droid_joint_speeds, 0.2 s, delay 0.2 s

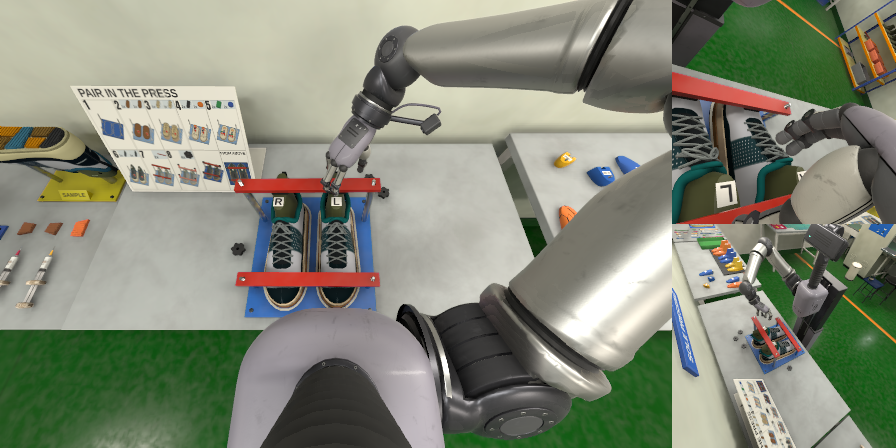R joints 142 29 41 106 -8 -67 -103, 369 -23 1077, 2 3 -100, -69 72 1, 63, tips 13 2 104, 19 76 105, 5 77 106, -9 34 55. Torso joints 792. Base. Head 0 66. Camera 110 -2 1442, 41 0 -91, 0 -100 0

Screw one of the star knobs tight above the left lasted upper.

[-0.46, -0.02, -0.23, -0.64, 0.09, 0.32, 0.21, 0.23, 0.000, 0.000, 0.000, 0.000, 0.000, 0.000, 0.000, 0.000, 0.000, 0.000, 0.000, 0.000, 0.000, 0.000, 0.000, 0.00, 0.00, 0.00]
